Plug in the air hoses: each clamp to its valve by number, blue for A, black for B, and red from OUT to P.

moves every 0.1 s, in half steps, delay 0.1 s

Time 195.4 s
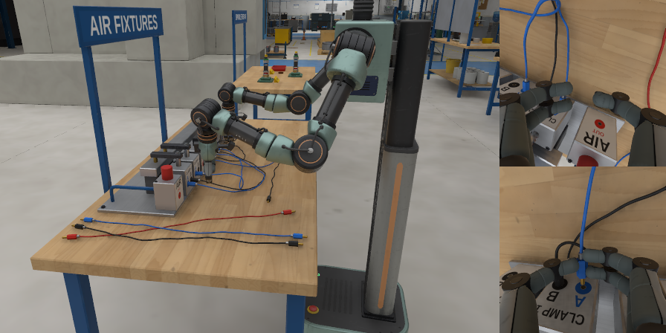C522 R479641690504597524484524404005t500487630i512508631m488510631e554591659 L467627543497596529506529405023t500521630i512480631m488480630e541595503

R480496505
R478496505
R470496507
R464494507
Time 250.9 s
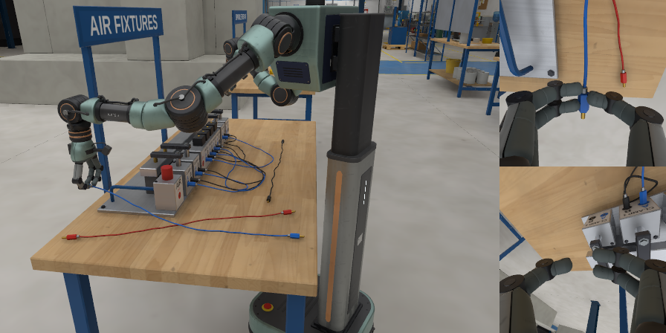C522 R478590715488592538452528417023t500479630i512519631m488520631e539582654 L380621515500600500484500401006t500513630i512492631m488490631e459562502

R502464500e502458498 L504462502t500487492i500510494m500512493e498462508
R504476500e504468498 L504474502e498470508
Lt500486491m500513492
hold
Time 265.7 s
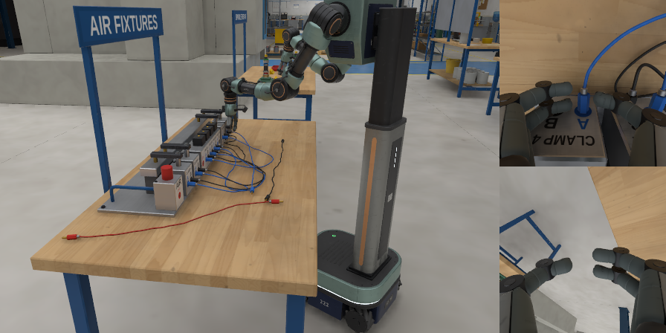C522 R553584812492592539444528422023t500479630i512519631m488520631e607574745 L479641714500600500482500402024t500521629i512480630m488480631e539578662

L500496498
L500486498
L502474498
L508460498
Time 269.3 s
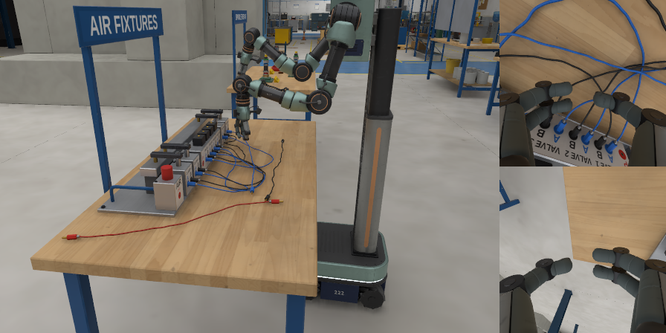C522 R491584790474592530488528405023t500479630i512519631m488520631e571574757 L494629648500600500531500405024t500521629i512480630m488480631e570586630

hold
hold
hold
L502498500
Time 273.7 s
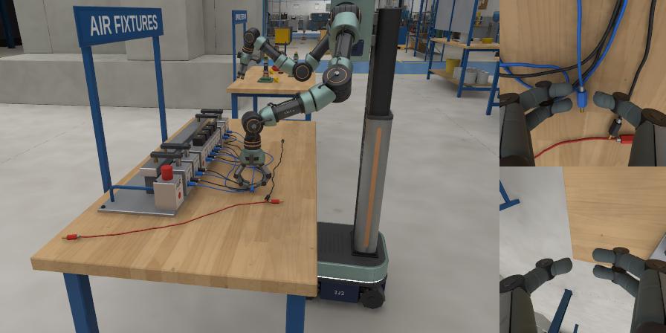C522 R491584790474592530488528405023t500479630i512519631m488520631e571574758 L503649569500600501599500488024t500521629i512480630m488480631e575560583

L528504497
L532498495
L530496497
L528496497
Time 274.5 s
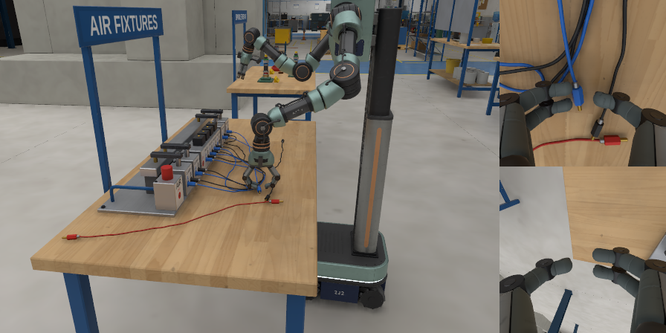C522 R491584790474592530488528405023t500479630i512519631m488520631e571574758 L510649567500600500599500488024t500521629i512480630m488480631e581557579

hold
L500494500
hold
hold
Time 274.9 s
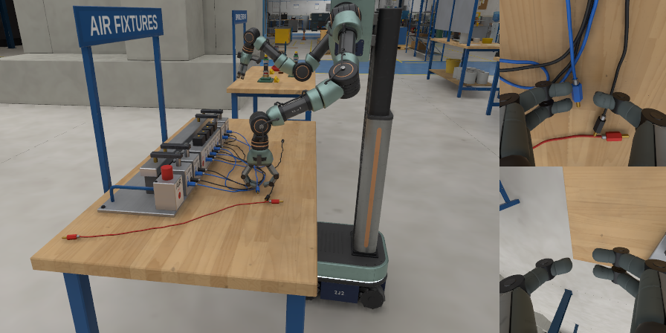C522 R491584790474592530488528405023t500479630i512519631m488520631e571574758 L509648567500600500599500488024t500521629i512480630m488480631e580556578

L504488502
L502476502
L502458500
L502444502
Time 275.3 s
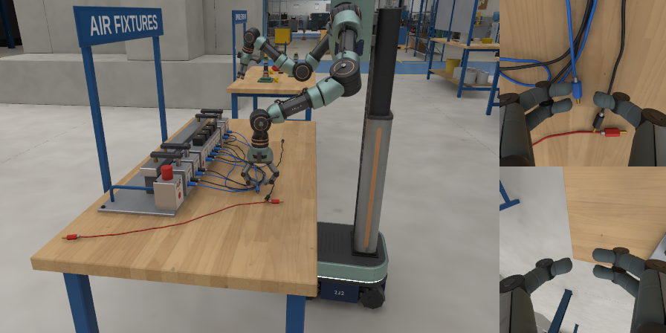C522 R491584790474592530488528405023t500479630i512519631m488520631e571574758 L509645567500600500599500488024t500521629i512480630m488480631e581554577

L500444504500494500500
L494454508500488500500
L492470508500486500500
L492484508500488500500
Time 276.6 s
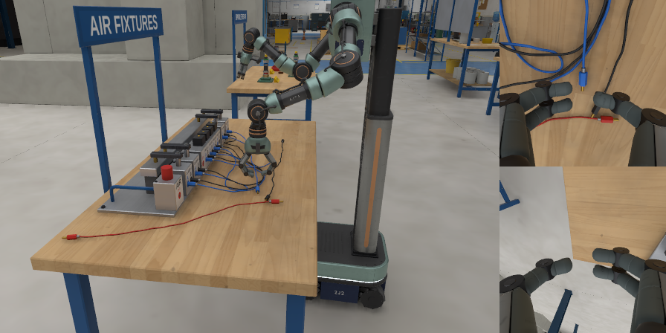C522 R491584790474592530488528405023t500479630i512519631m488520631e571574758 L506638566499600500600501499024t500521629i512480630m488480631e580548573

L502550496
L502536506
L503520516
L503510522
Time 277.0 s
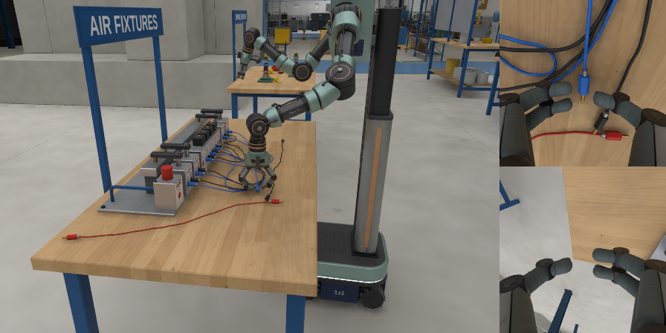C522 R491584790474592530488528405023t500479630i512519631m488520631e571574758 L506649564500600501600500501024t500521629i512480630m488480631e578558580

L503506524
L503504518
L502504510
hold
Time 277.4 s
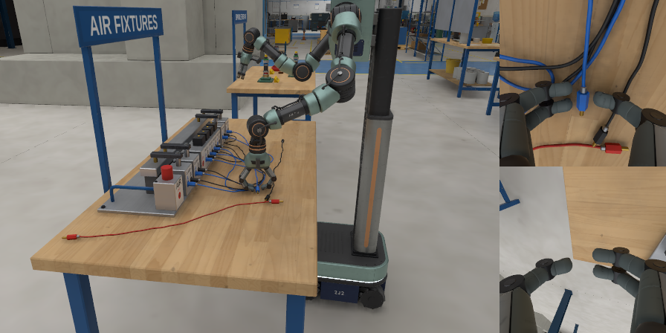C522 R491584790474592530488528405023t500479630i512519631m488520631e571574758 L507652568500600500600500500024t500521629i512480630m488480631e578560582

hold
Li500500501
hold
Lt500495500i500503501m500505500
Li500504501
Li500505500m500505499
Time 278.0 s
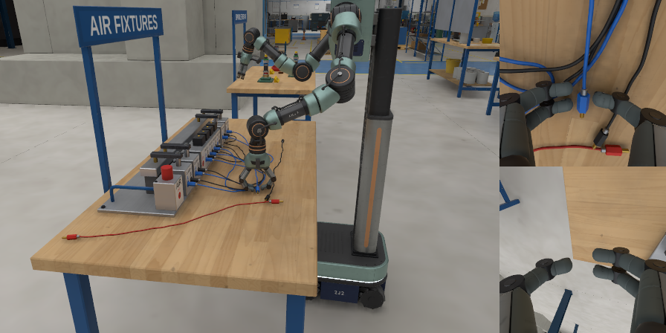C522 R491584790474592530488528405023t500479630i512519631m488520631e571574758 L506652569500600500600500501020t500519629i512481630m488482631e578561582

Lt500497500i500505500m500505499
Lt500497500i500505500m500505500
Li500505500m500505500
Lt500502500m500499500
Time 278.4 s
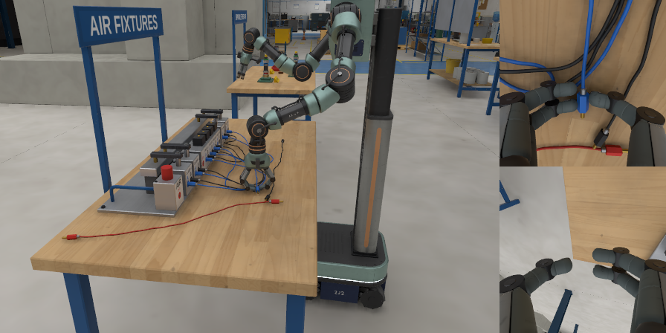C522 R491584790474592530488528405023t500479630i512519631m488520631e571574758 L506652569500600500600500501012t500515630i512485630m488487631e578561582

Li500505500
Li500505500
Lt500496498i500503499m500504499
Lt500495498m500505498
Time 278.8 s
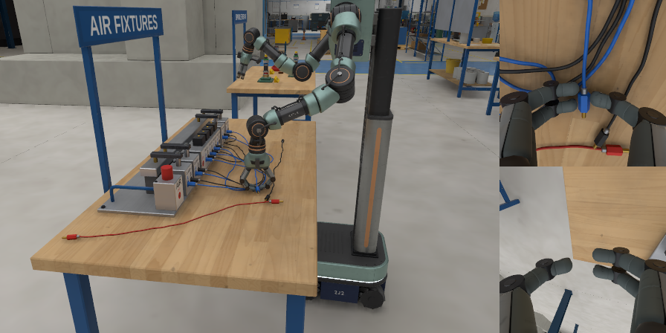C522 R491584790474592530488528405023t500479630i512519631m488520631e571574758 L506652569500600500600500501013t500517630i512488631m488486630e578561582

Lt500496500i500501500m500503500
Lt500497499i500503499m500502499
hold
hold
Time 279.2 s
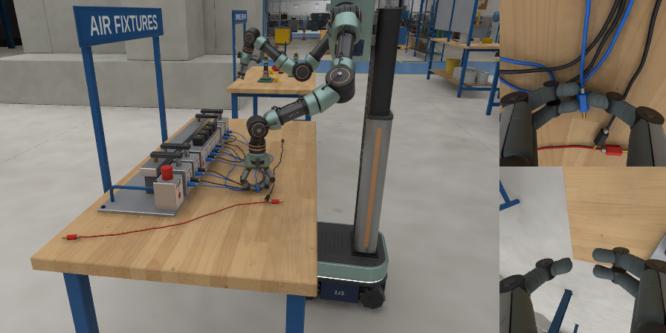C522 R491584790474592530488528405023t500479630i512519631m488520631e571574758 L506652569500600500600500501009t500514629i512488631m488488630e578561582

Li500504499
hold
hold
L504492500
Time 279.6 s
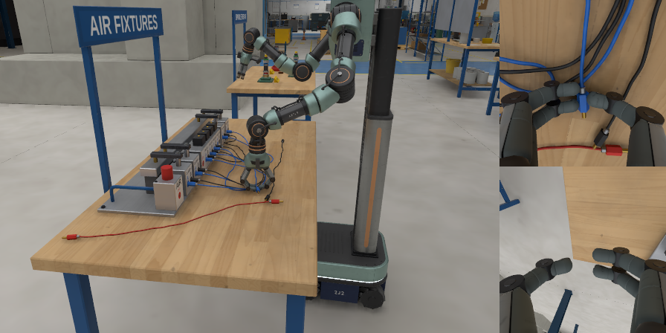C522 R491584790474592530488528405023t500479630i512519631m488520631e571574758 L506652569500600500600500501008t500513629i512488631m488488630e578561582

L504482502
L502466504
L502450506
L502438510t500496499i500503499m500504499
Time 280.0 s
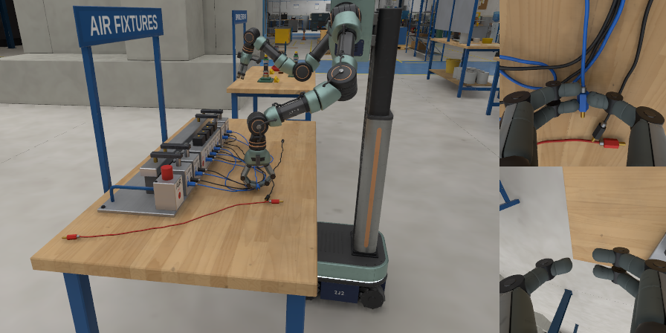C522 R491584790474592530488528405023t500479630i512519631m488520631e571574758 L507648569500600500600500501007t500514629i512490630m488488630e579558580

L502438514t500496498i500503498
L502448514t500495498i500504498m500505498
L502464510t500494497
Li500505498m500506497
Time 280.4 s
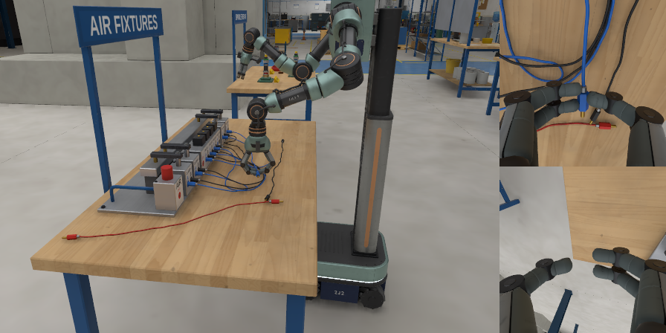C522 R491584790474592530488528405023t500479630i512519631m488520631e571574758 L507637571500600500600500500006t500513629i512491630m488489631e580548573

L502492502t500493496
hold
Lt500492495i500506497m500508496
L502498504
L498496514498508502500
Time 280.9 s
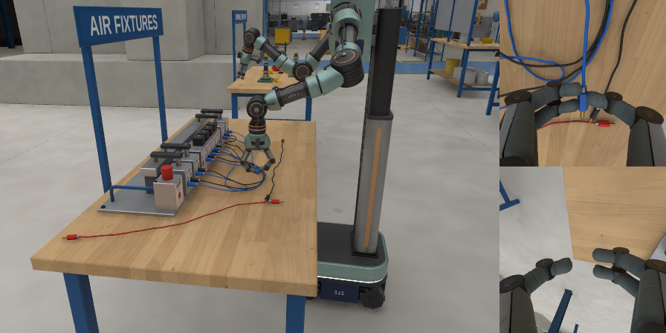C522 R491584790474592530488528405023t500479630i512519631m488520631e571574758 L507635571500600500600500501006t500513629i512491630m488489630e580546572

L495496530498516502500t500490494i500507496
L490494554496528500500
L483492577494538500500t500489493i500508496m500510495
L477492591492546500500
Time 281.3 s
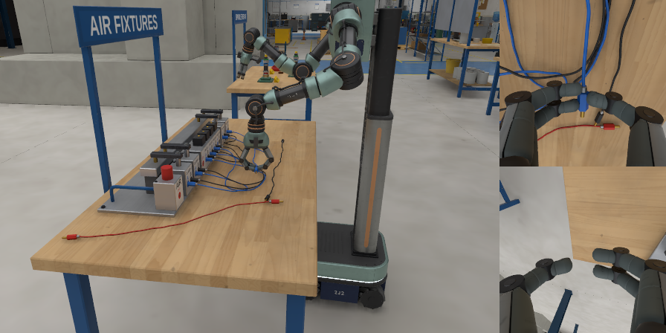C522 R491584790474592530488528405023t500479630i512519631m488520631e571574758 L505635577499600499599500490006t500513629i512491630m488489631e580549574

L477492595492550500500
L477492597492552498500t500488492i500509495m500511494
L477492597492552498500
L477492597492550498500
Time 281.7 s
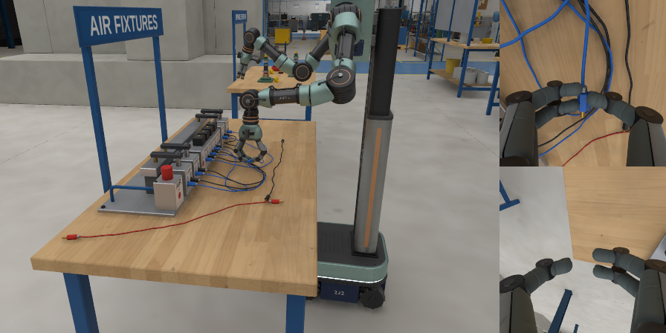C522 R491584790474592530488528405023t500479630i512519631m488520631e571574758 L500634596499600494590499456006t500513629i512491630m488489631e579564585

L477492593492548496500t500487491i500510494m500512493
L477492595492550496500
L477492597492550496500t500486490
L477492597492550494500
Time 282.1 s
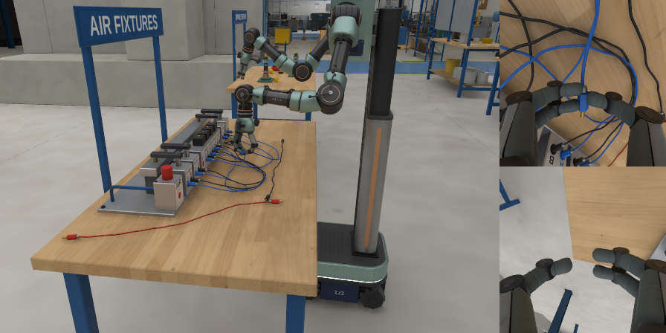C522 R491584790474592530488528405023t500479630i512519631m488520631e571574758 L495633615498599489569493428006t500513629i512492630m488489631e574578604

L477492595492550494500t500485489i500511493m500513492
L477492593492550494500
L477494595490550494500
L479494593490548492500t500484489i500512493m500514492
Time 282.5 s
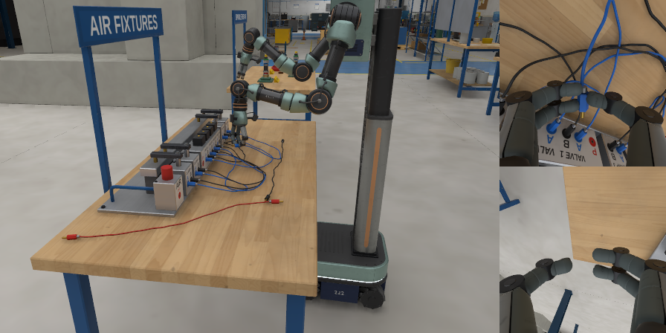C522 R491584791474592530488528405023t500479630i512519631m488520631e571574758 L489632635497599484538487408005t500513629i512492630m488489631e568585628

L479494593492550492500t500483488m500515491
L477494593492548492500
L477498585492544492500t500482487i500513492
L478510567494534494500
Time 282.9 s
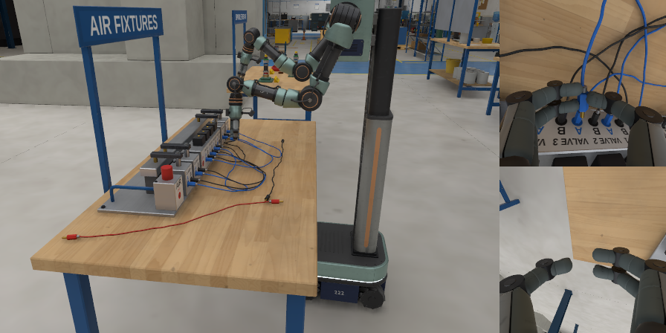C522 R491584791474592530488528405023t500479630i512519631m488520631e571574758 L484631654496598479503479402005t500513629i512492631m488489631e564585649

L482524547496524496500t500482486i500514491m500516490
L485536525498512498500
L488540510t500481485m500517489
L492532500500500500500
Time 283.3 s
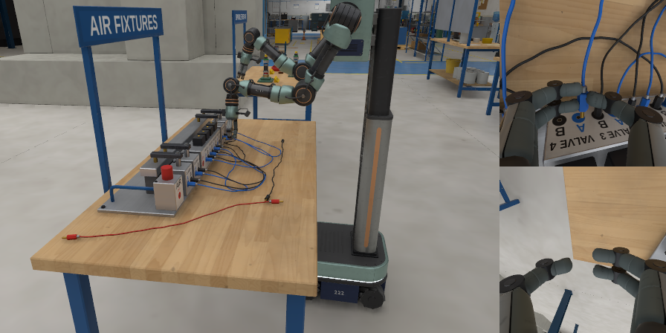C522 R491584791474592530488528405023t500479630i512519631m488520631e571574758 L480636665496597476484476404005t500512630i512491631m488489631e560581659

L496520498t500480484i500515490m500518489
hold
L502500500
Lt500479483i500516490m500519488
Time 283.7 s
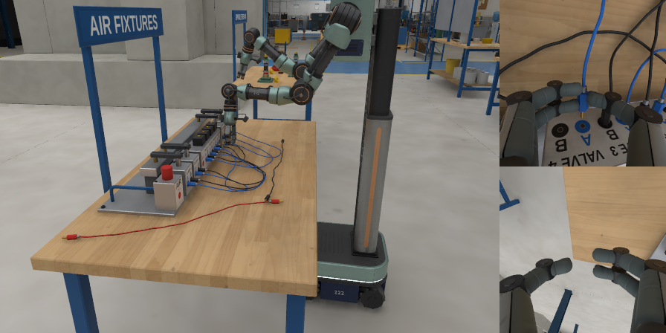C522 R491584791474592530488528405023t500479630i512519631m488520631e571574758 L478641665496597476484476404005t500512630i512491630m488489631e558580659

hold
Lt500478482i500517489m500519487
hold
Lt500478480m500520486
L502498498
Lt500477480i500518488m500521486
hold
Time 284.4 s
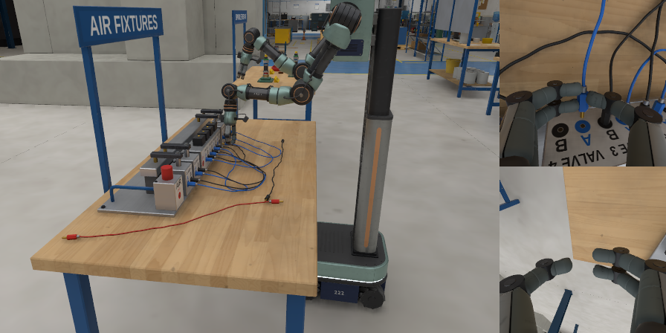C522 R491584791474592530488528405023t500479630i512519631m488520631e571574758 L478641665496597476484476404005t500512630i512491631m488489631e558581659

Lt500477478i500519487
hold
Lt500476478m500522485
L498498500
L496498500
L490496500
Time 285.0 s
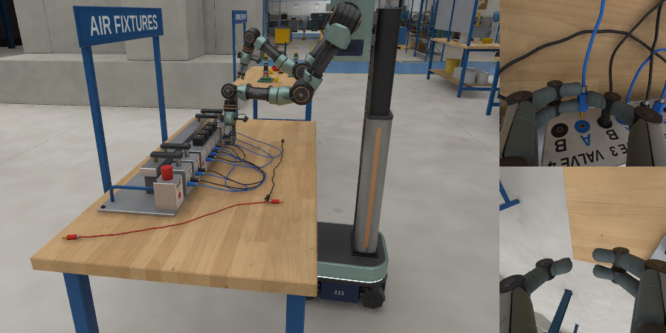C522 R491584791474592530488528405023t500479630i512519631m488520631e571574758 L478641665496597476484476404005t500512630i512491631m488489631e558580659

L486498500
L482498501
L482498501500502502500
L482496503
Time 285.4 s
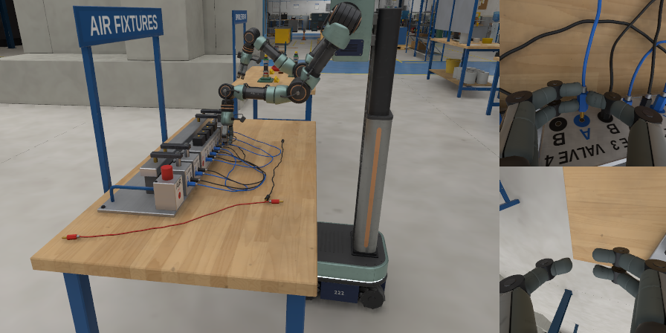C522 R491584791474592530488528405023t500479630i512519631m488520631e571574758 L474641666496597476484476404005t500512630i512491631m488489631e554579659

L484498503
L478496505
L470494505
L466494505
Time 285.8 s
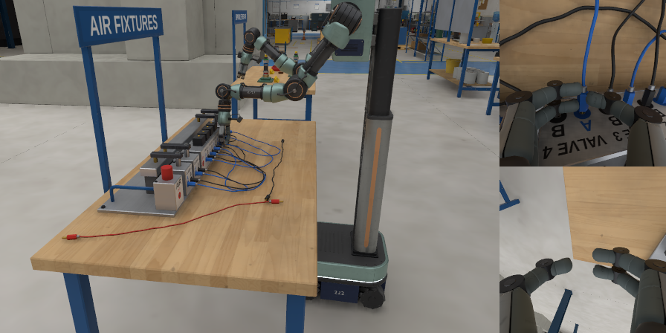C522 R491584791474592530488528405023t500479630i512519631m488520631e571574758 L471641666496597476483475404005t500512630i512491631m488489631e551576659

L458492507t500476479i500520485
L460492507
L456492508
L456492506
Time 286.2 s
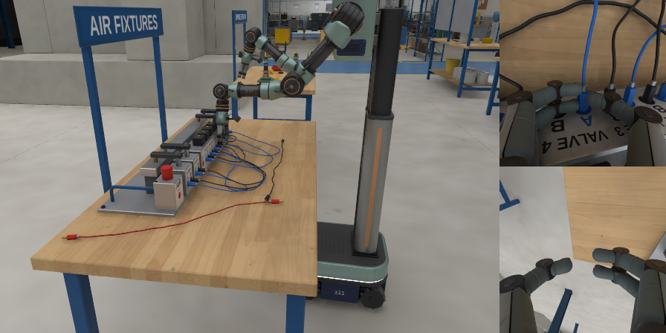C522 R492583790474592530488528405023t500479630i512519631m488520631e571574758 L470641666497597476483475405005t500512630i512491631m488489631e546573660

hold
hold
L470492505
L482494503
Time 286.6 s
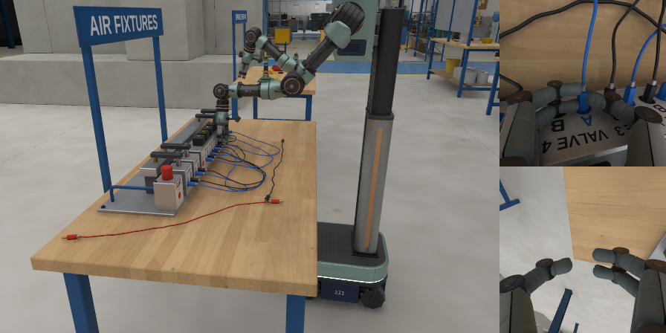C522 R492583790474592530488528405023t500479630i512519631m488520631e571574758 L470641666496597476483475405005t500512630i512491631m488489631e546573660

L494494500
L504496500
L506496500
hold
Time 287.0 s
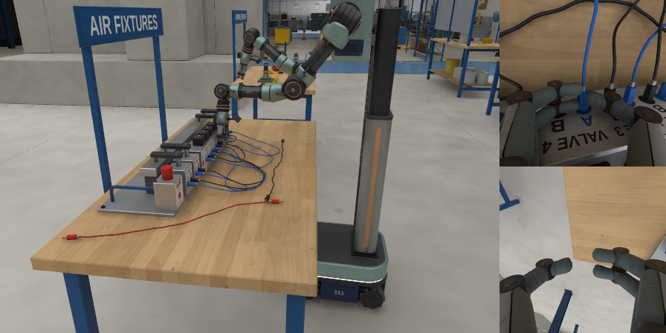C522 R490584791474592530488528405023t500479630i512519631m488520631e570574758 L470641666495597476483475405005t500512630i512492630m488489631e549576659

hold
hold
Lt500481485i500516489m500517489
Lt500493496i500506497m500506497
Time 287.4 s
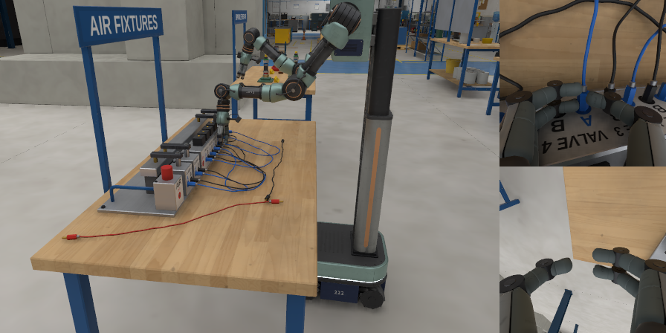C522 R490584791474592530488528405023t500479630i512519631m488520631e571574758 L470641666495597476483475404005t500512630i512491630m488489631e550576659

Lt500501500i500499500m500499500
Lt500502500i500498500m500498500
Lt500503500i500496500m500496500
Lt500504500i500495500m500495500
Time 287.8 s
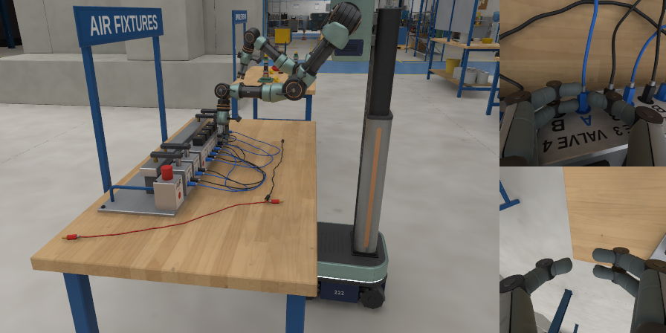C522 R491584791474592530488528405023t500479630i512519631m488520631e571574758 L470640666495597476484476404008t500514630i512490631m488488631e550576659

Lt500509500i500491500m500492500
Lt500506500m500495500
hold
hold
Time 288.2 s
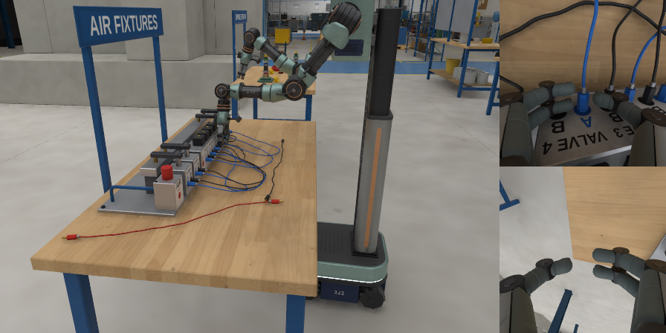C522 R491584791474592530488528405023t500479630i512519631m488520631e571574758 L470641666495597476483476404022t500521630i512482631m488481631e550576659

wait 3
L500498500
hold
L500498500
L500496500
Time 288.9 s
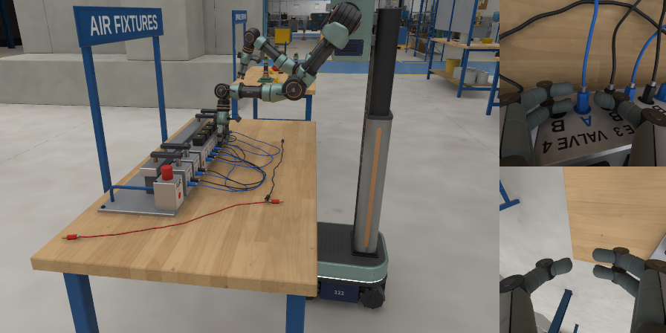C522 R491584791474592530488528405023t500479630i512519631m488520631e571574758 L470641666495597476484476404023t500521630i512481631m488481631e550576659

L500492502
L502484502
L506470506
L510458508m500500499
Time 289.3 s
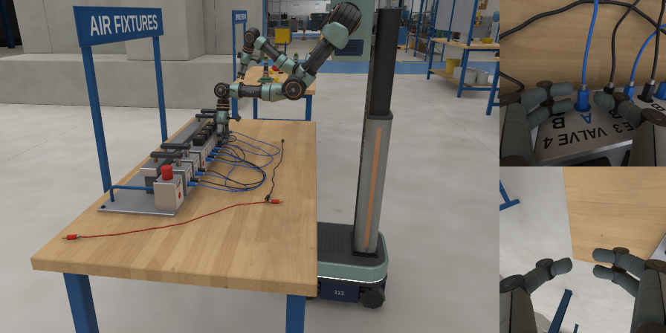C522 R491584791474592530488528405023t500479630i512519631m488520631e571574758 L470639667495597476483476404023t500521630i512481631m488481631e550576660

L516452505
L522450501
L522458499
L518470497
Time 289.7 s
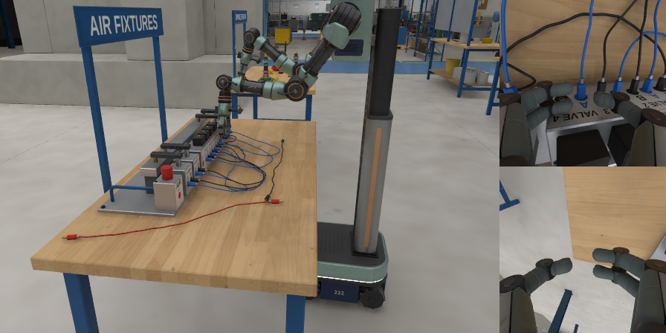C522 R491584791474592530488528405023t500479630i512519631m488520631e571574758 L472630668495597476484476404023t500521630i512481631m488481630e553577661

L510484498
hold
hold
hold
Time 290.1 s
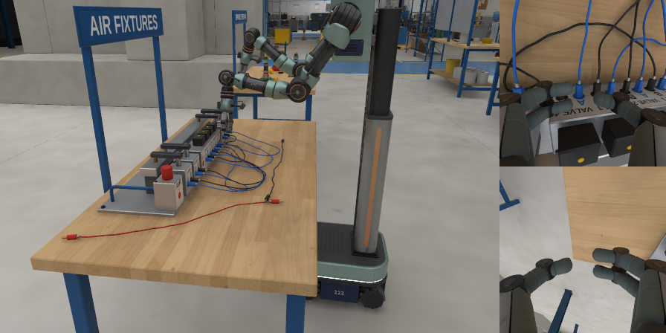C522 R491584791474592530488528405023t500479630i512519631m488520631e571574758 L475627667495597476483476404023t500521630i512481631m488481630e554578661

B500501501
B499508506
B497521515
B494536525
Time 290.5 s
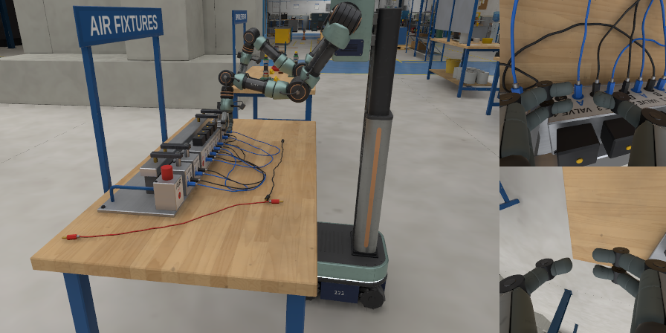C522 R490584790474592530488528405023t500479630i512519631m488520631e570574756 L475626666495597476484475404023t500521630i512481631m488481630e555578660

B492548534
B490557541
B490561544
B490560543
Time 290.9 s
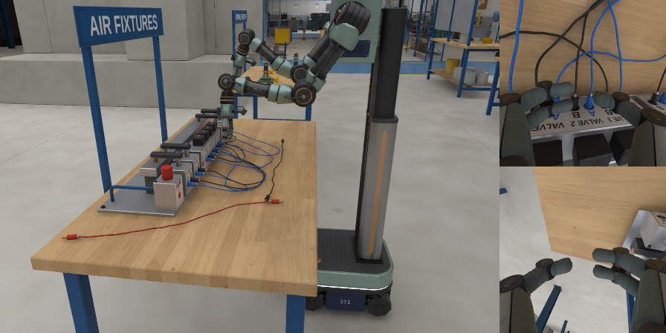C522 R481584758471592527497528404023t500479630i512519631m488520631e564574732 L477627634497597475493475403023t500521630i512481631m488481630e558578635

B491554539
B492545533
B494532524
B497517514
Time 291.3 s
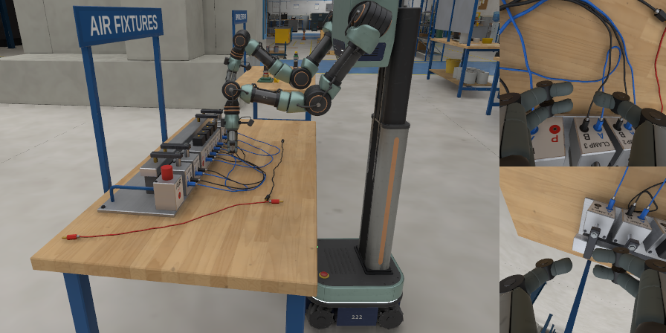C522 R475584716468592525508529405023t500479630i512519631m488520631e560574702 L485627593500597476504476403023t500521630i512481631m488481630e564578604

hold
hold
hold
hold
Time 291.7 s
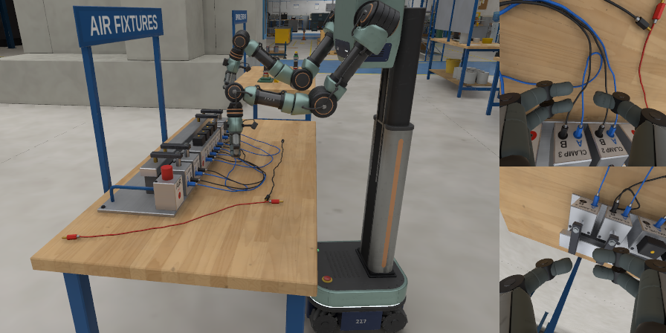C522 R474584710468592524511528405023t500479630i512519631m488520631e559574697 L487627586501597476507476403023t500521630i512481631m488481630e566578599

hold
hold
hold
hold
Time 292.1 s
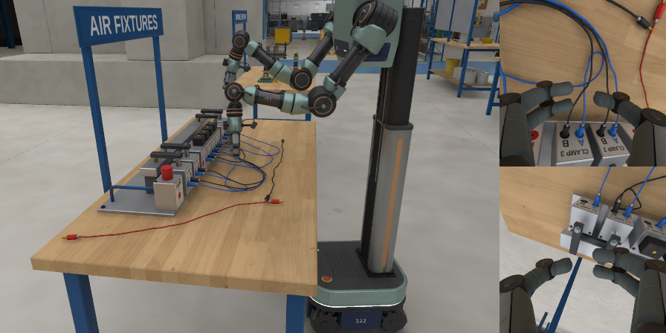C522 R474584709468592523511528405023t500479630i512519631m488520631e559574696 L487627586501597476506476403023t500521630i512481631m488481630e566578599

hold
hold
R514504505496506502500 L508500494502494502500
R528512513492514506500 L515500483504486504500
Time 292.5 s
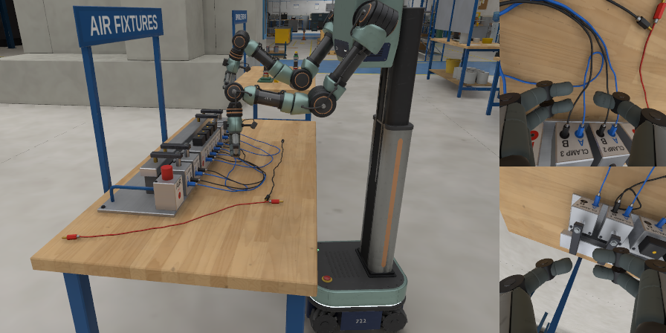C522 R474584710468592523511528405023t500479630i512519631m488520631e559574696 L487627586501597475506475403023t500521630i512481631m488481630e566578599

R547524524488524512500 L525504473504474506500
R561532534485534515500 L531504467506466508500
R573540537481542515500 L537506461508460510500
R575544533477546515500 L538506457508456510500
